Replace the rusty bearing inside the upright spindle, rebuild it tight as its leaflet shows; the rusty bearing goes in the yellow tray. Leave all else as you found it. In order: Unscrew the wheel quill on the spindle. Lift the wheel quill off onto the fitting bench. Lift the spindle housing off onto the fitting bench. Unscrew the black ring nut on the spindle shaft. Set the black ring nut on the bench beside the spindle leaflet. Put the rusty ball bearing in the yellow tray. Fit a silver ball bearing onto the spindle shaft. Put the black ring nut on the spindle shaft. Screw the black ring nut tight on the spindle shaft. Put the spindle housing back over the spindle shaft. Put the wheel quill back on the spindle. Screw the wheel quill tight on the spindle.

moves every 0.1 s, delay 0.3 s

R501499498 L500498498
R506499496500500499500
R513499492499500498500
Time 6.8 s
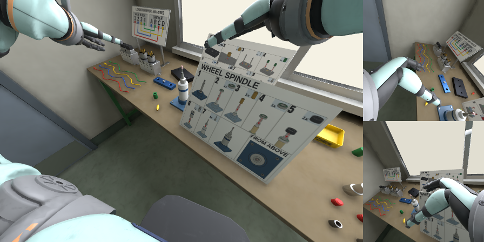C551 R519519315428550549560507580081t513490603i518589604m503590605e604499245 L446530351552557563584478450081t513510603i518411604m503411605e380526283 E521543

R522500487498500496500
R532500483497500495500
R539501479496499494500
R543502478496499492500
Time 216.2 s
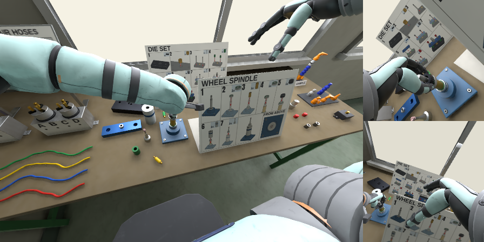C552 R549526327453588497495500600081t513490603i518589604m503590605e624523266 L497590330500600499496499400025t515480604i520443605m505443605e428522283 E481544

L499497499501555499500i498510497
L498497499500555499500
L499497499500555499500
L499497500500555499500
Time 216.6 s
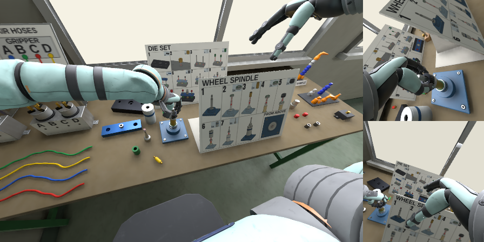C552 R550525326453588497495500600081t513490603i518589604m503590605e624523266 L497589329499600500423499436025t514479604i520442605m505442606e414533281 E481544

L499497500500554499500t499486496i499508498m501508497
L499497499500546499500t499495499i500503499m500503499
L500497499500533499500t500501500i500499500m500499500
L500497499500507500500t500502500i500499500e511508501
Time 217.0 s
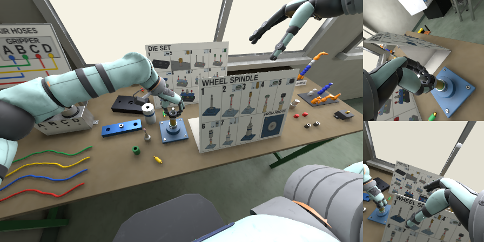C552 R550525326453588497495500600081t513490603i518589604m503590605e624523266 L497589330499600500401499513025t514479604i520442605m505442606e422548285 E481544

L499498498500480500500t500502500i500498500m500498500
L498498498500460500500t499502500i500498500m500498500
L499498498500450500500t500503500i500496500m500496500
L500498498500446500500
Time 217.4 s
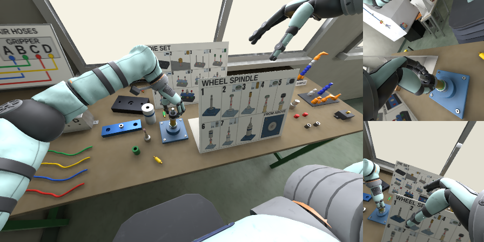C552 R549526326453588497495500600081t513490603i518589604m503590605e624523266 L496590330500600500403500525029t515481604i520440605m505440606e425551286 E481544

L500498498501445499500
L500498498501446499500t499501500i499500500
L501498498500446499500i500501500m500500499
L500498498500445500500m500501499
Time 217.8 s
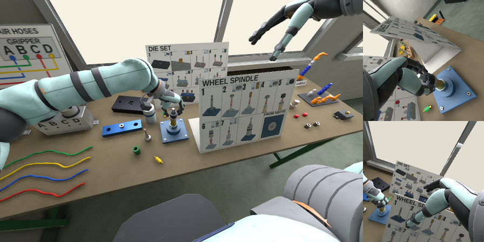C552 R550526327453588497495500600081t513490603i518589604m503590605e625523266 L497590330499600500414499448035t515484604i520436605m505436606e414541282 E481544

L499498499501445500500t499500500
L500498499501445501500
L500498499501447501500t499498500i500503500m501502500
L499498499501455501500t499495500i500505500m501504500
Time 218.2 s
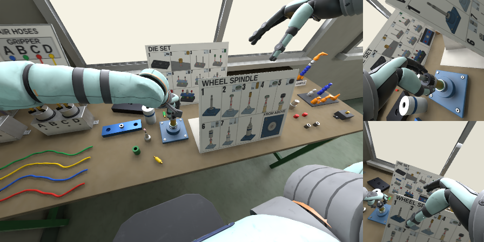C552 R550526327453588497495500600081t513490603i518589604m503590605e624523266 L497590330501600499480499402035t514484604i520437605m505437605e423527283 E481544

L499498498501467501500i500505500m500504500
L499498498500494502500t500496500i500505500m500505500
L499498499500521501500t500501500i500501500m500505500
L498498499500539500500t501494499i499504499m500502499
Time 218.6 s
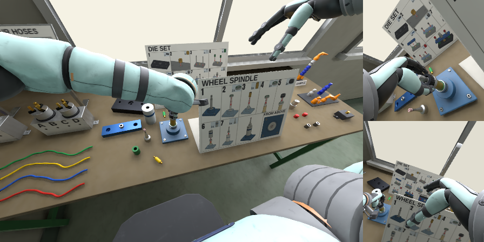C552 R550526327453588497495500600081t513490603i518589604m503590605e624523266 L496590330501600500545500411029t512482604i520441605m506440605e441518284 E481544

L499499498500550500500t501486497i499507498m500505498
L499499498500554500500t501479494i499509497m500506497
L499499498500555500500t501481495
L500499498500555499500t500481494i498511497m500508497
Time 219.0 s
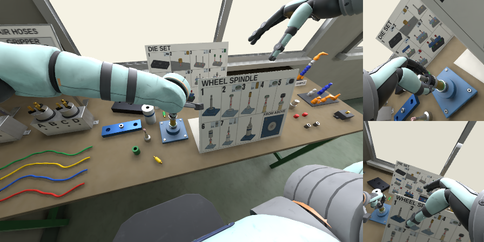C552 R549526327453588497495500600081t513490603i518589604m503590605e624523266 L497589330500600500495500400027t513481604i520442605m505442605e427525284 E481544

L500498499500555499500t500482495
L500498499500555499500t501483495
L499498499500555499500
L499498499499555499500
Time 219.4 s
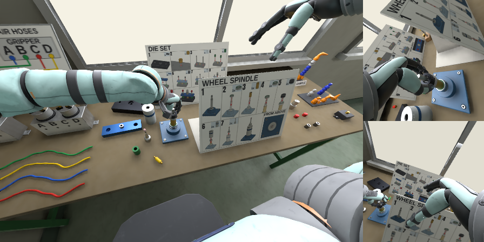C552 R550526327453588497495500600081t513490603i518589604m503590605e625523266 L497589330499600500423499436025t512479604i520442605m506442605e414538282 E481544

L500498499499554499500t501487497i499509498m499507498
L500498498500546499500t500496499i500503499m500502499
L499498498500533500500t499501500i500499500m500499500
L499498498500506501500t499501500i500499500m501498500
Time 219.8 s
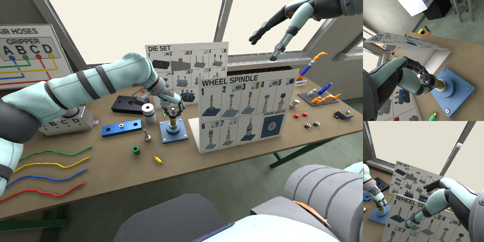C552 R550526326453588497495500600081t513490603i518589604m503590605e624523266 L497589330500600499401500513025t513479604i520441605m506442605e422550285 E481544

L499498498500479501500t499502500i500498500m500498500
L498499498501460500500t500502500i500498500m500498500
L499499498501449500500t501502500i500497500m500498500
L500498498500445500500e473471490
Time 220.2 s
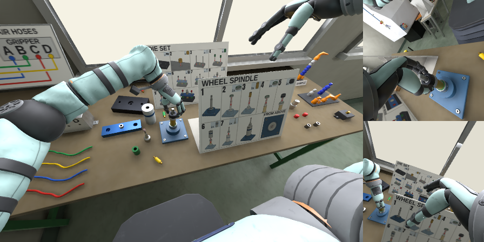C552 R549526326453588497495500600081t513490603i518589604m503590605e624523266 L496589330500600499403500525029t512481604i520440605m506440605e425551286 E481544

L500498498500445499500t500502500
L500498498501446499500
L501498498501446499500i500501500
L500498498501445500500
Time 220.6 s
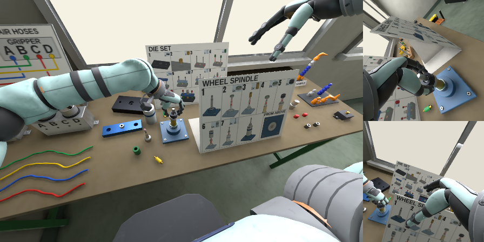C552 R550526327453588497495500600081t513490603i518589604m503590605e625524266 L497590330499600499414499448034t513483604i520437605m506438605e414540282 E481544

L500498499501445500500
L500497499501445500500
L499497499501446501500t500497500i500503500m500502500
L499498499501454501500t500495500i500505500m500504500
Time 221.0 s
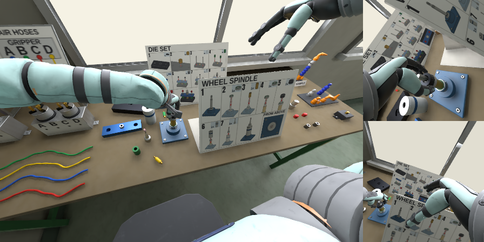C552 R550526327453588497495500600081t513490603i518589604m503590605e624523266 L497590330500600499480499402034t513484604i520438605m506438605e423525283 E481544

L500498499501465501500i500505500
L499497499501480501500t500501500i500505500m500504500
L499497499t501497500i500502500m499501500
Lt501489498i499504499m499503499
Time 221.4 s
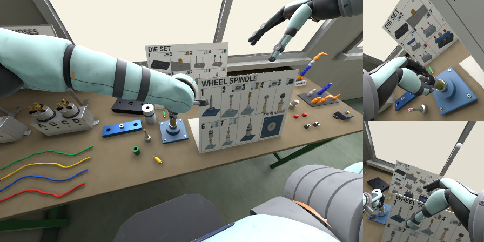C552 R549526327453588497495500600081t513490603i518589604m503590605e624523266 L496590330501600500546500411028t512482604i520441605m506441605e442517283 E481544

Lt502481496i499507498m499506498
Lt502480494i499508497m500507497
Lt502480494i499510497m500508497
L499499499500507500500i498511497
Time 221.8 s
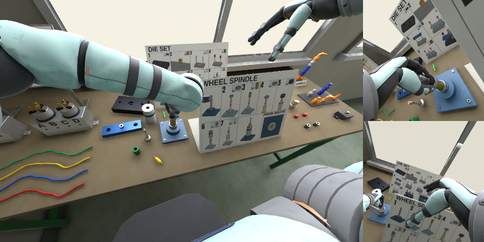C552 R549526327453588497495500600081t513490603i518589604m503590605e624523266 L497590330500600500551500414026t512481605i520442606m505443605e445516283 E481544

L499499499500520500500
L499499499500534500500
L499500499499546500500e453522501
L499500499499553499500
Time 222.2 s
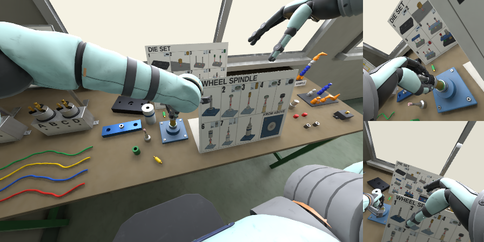C552 R549526327453588497495500600081t513490603i518589604m503590605e624523266 L496590330500600500539500408025t513479604i520442605m505443604e440517283 E481544

L499499499500555499500
L499499498500555499500
L499500498500555499500
L499500499500555499500
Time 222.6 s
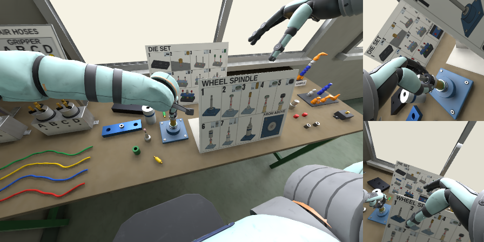C552 R550526327453588497495500600081t513490603i518589604m503590605e624523266 L497590330499600499465499406024t513479604i520442605m505443604e420528283 E481544

L499499499500555499500
L499499499500556499500
L499500499500555499500
L499499499499550499500t500491498i499506499m500504499
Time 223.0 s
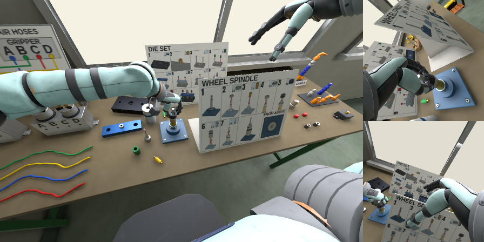C552 R550526327453588497495500600081t513490603i518589604m503590605e624523266 L497590330499600500407499463024t514479604i520442605m505443604e414542283 E481544

L499499498499542499500t500501500i500501500m500501500
L500499498500520499500i500499500m500499500
L499499498500492500500t500502500i500499500m500499500
L498499498500469501500t499502500i500498500m500497500
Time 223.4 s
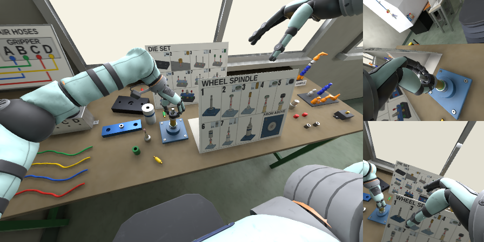C552 R550526327453588497495500600081t513490603i518589604m503590605e624523266 L496590330500600499406500535026t514479604i520441606m505442605e427550286 E481544

L499499498500454501500t500502500i500497500m500497500e465487490
L499499498501447500500t500502500m500497500
L500498498501445499500
L501497498500446499500t500501500m500500499
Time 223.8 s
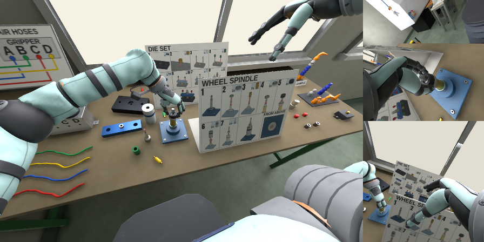C552 R549526326453588497495500600081t513490603i518589604m503590605e624523266 L497590330499600500400499498031t514482604i520439606m505439605e419548284 E481544

L501498498500447499500t500501500m500501500
L500498498501447499500t499501500m501500500
L500498499501446500500
L500497499501446500500
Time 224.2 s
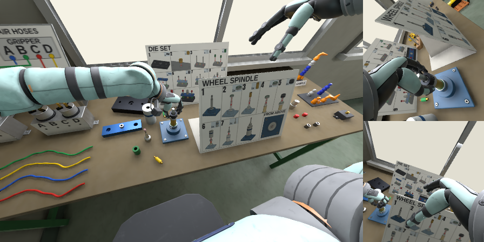C552 R550526327453588497495500600081t513490603i518589604m503590605e625523266 L497590330499600499433499426033t514483604i520437606m505438604e416530282 E481544

L500497499501445501500
L500498499501449501500t500495500i500507499m500504500
L500498498501458501500
L500497498501477501500i500506500m500504501
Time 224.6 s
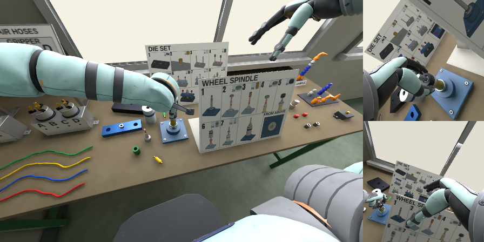C552 R550526327453588497495500600081t513490603i518589604m503590605e624523266 L497590330501600499509499400034t513484604i520437606m506438605e433518283 E481544

L499498499500505501500t500501500i499500500m500504501
L498498499500529501500t500497500i499502500m500501500
L498499498500545500500t500489498i499505499m500504498
L499499498500552499500t501481495i499509498m499506497e449524499
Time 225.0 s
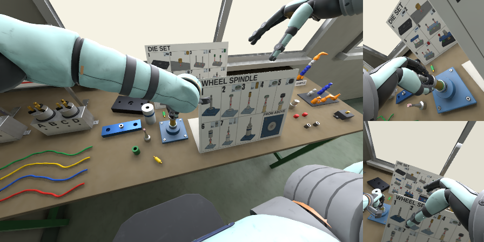C552 R549526327453588497495500600081t513490603i518589604m503590605e623523266 L496590330500600500539500408028t513482605i521442606m506441606e441515282 E481544

L499498498500555500500t501481494i499510497m499507497
L500498498500555500500t500481494i499512497m500508497
L500498499500554499500t500482495m500509497
L499498499500553499500t500483495
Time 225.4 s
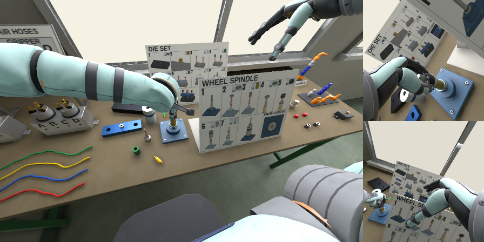C552 R550526327453588497495500600081t513490603i518589604m503590605e625523266 L497590330499600500467499406025t514479604i520442606m505442605e422524282 E481544

L499498499500554499500
L499498499500555499500
L499498499499555499500
L500498499499552499500t501489497i498507498m500506498
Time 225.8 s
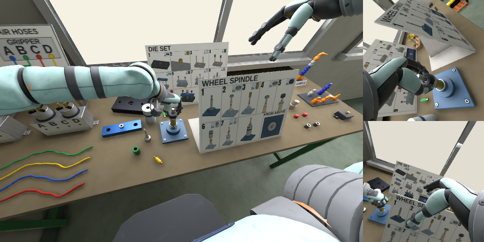C552 R550526327453588497495500600081t513490603i518589604m503590605e624523266 L497590330499600500409499459024t513479604i521442606m505442605e414538282 E481544

L500498499500543499500t500498500i500501500m500501500
L500498498500526499500t500501500i500499500m500499500e527510506
L499498498500498500500t499502500i500499500m500498500
L499498498500473501500t499502500i500498500m500498500
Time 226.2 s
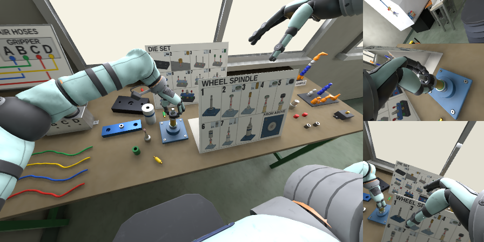C552 R550526327453588497495500600081t513490603i518589604m503590605e624523266 L496590330500600500405500532025t513479604i521441606m505442605e426549286 E481544

L499498498500456500500t500502500i500497500m500497500
L499498498500448500500t500503500i500497500m500497500
L499498498500446499500
L500498498501445499500m500499500e489466494
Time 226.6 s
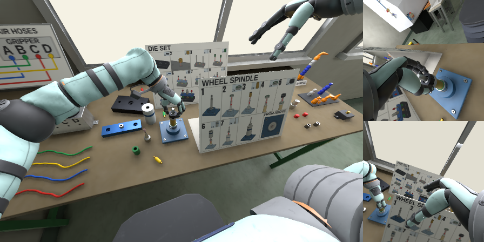C552 R550525326453588497495500600081t513490603i518589604m503590605e624523266 L497590330499600500400499502030t512482604i521439606m505439605e420549284 E481544

L501498498501445499500
L501498498500445499500i499500500
L500498499500445500500
L500498499501445500500
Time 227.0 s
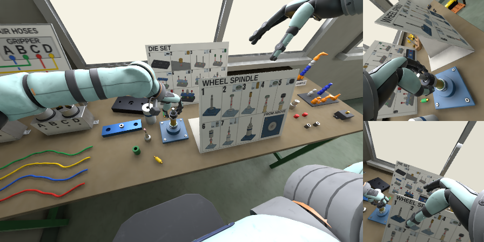C552 R550525327453588497495500600081t513490603i518589604m503590605e625523266 L497590330499600500431499428035t512484604i521437606m505437605e414535282 E481544

L500498499501445501500
L500498499501449501500t500496500i500507499m500504500
L500498499501457501500t500495500m500505500
L499498498501469501500
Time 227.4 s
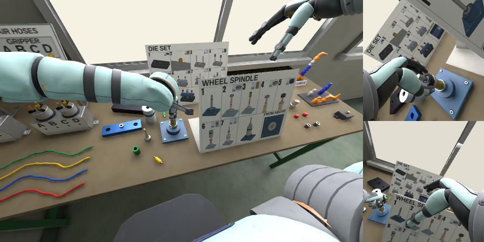C552 R550525327453588497495500600081t513490603i518589604m503590605e624523266 L497590330501600499507499400035t512484604i520437606m505437605e430522284 E481544

L499498498501485501500t500501500i500503500m500505500
L499498499500495501500t501494499i499502500m500502499
Lt502487497i499506499m500505498
L499498498t502485497
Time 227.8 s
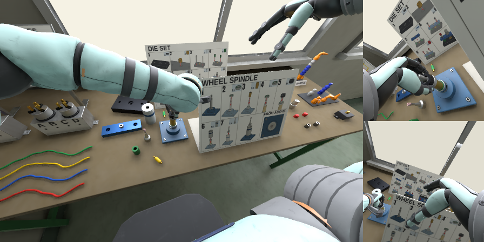C552 R549525327453588497495500600081t513490603i518589604m503590605e624523266 L496590330501600501551500414028t512482605i521442605m505441605e443517283 E481544

L499498498500506500500t502485497i499507498m500506498
L499498499500518500500t501486497
L499498499500531500500
L499499499500544500500
